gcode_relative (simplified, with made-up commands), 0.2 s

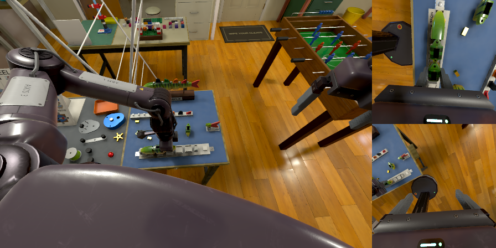R 386 -219 1229, 0 0 -100, 0 -100 0, 110. L 340 172 874, 0 0 -100, 93 37 0, 28. Base. Head 18 59. Camera 120 21 1498, 49 16 -86, 30 -95 0

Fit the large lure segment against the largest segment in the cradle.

T2 G91 G1 X-0.1 Y0.3 Z-1.3 A0.0 B0.0 C0.0 S0.3
